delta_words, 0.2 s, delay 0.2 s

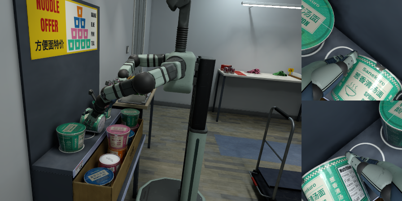R -270 460 1240, -40 44 -80, -39 71 59, 35, tips 57 74 73, 28 116 86, 5 127 88, -18 119 84. L -286 455 1160, -8 31 95, 53 -79 31, 35, tips 58 -74 72, 28 -119 84, 5 -124 91, -19 -120 84. Base. Camera 773, 2 29 96, 100 -7 0

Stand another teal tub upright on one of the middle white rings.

R left 19 up 5 away 4 tipnear 1 cw 1 tipright 13 open 1t500500500i500503496m500500500r500500500 L left 22 up 6 near 1 tipaway 1 cw 2 tipright 17 close 1t500500500i500500500m500497497r500500499 B500500500
